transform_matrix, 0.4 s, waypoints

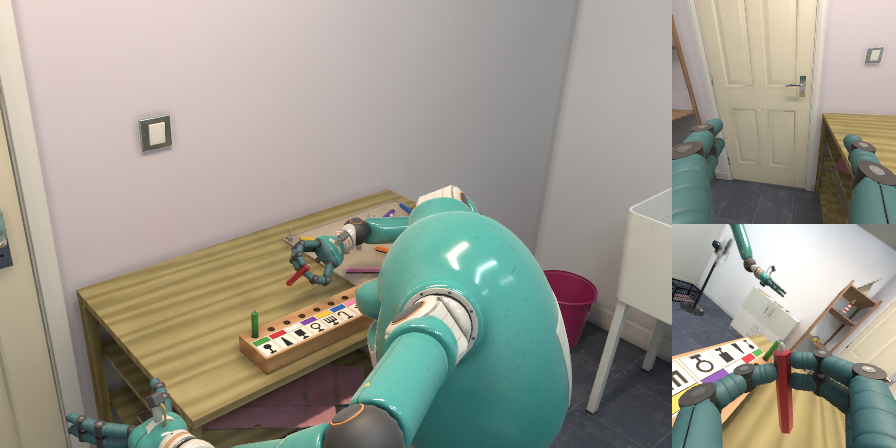R 346 -245 144, 45 89 -5, 69 -32 65, 10, tips 0 -14 129, 12 12 130, -12 12 130. L 536 332 205, 83 -55 -5, -55 -83 -6, 126, tips 0 75 145, 12 -74 147, -12 -74 147. Base. Camera 79 1145 977, 12 -89 -45, -99 -15 3
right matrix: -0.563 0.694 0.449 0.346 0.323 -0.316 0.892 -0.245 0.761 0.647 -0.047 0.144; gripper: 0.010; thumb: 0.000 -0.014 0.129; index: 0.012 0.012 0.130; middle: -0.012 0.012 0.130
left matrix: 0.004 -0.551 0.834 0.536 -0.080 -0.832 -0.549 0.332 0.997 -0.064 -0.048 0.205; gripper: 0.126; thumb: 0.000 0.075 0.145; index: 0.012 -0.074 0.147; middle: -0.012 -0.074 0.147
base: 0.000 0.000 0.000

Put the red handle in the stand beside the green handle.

right matrix: -0.162 0.873 0.459 0.386 0.128 -0.443 0.887 -0.161 0.979 0.202 -0.040 0.142; gripper: 0.000; thumb: 0.000 -0.001 0.121; index: 0.012 0.002 0.124; middle: -0.012 0.002 0.124
left matrix: 0.013 -0.553 0.833 0.536 -0.078 -0.831 -0.551 0.332 0.997 -0.058 -0.054 0.205
base: 0.000 0.000 -0.001
